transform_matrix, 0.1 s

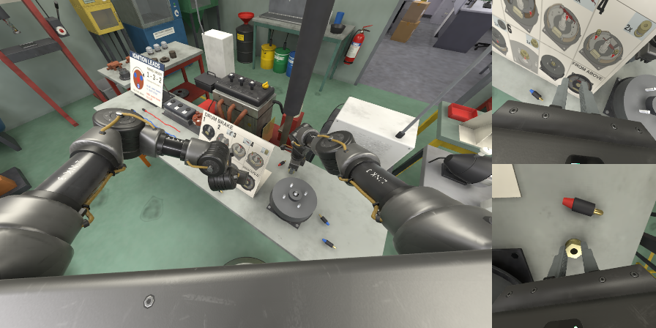R 625 -290 17, 0 0 -100, 89 -46 0, 26. L 514 6 186, 60 -23 -76, -36 -93 0, 22. Base. Camera 123 -4 784, 59 -3 -81, -5 -100 0
right matrix: 0.461 0.887 0.000 0.625 0.887 -0.461 -0.001 -0.290 -0.001 0.000 -1.000 0.017; gripper: 0.026
left matrix: 0.712 -0.359 0.604 0.514 -0.277 -0.933 -0.229 0.006 0.645 -0.005 -0.764 0.186; gripper: 0.022
base: 0.000 0.000 0.000

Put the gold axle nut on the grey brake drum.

right matrix: 0.461 0.887 -0.001 0.624 0.887 -0.461 -0.001 -0.290 -0.001 0.000 -1.000 0.024; gripper: 0.014
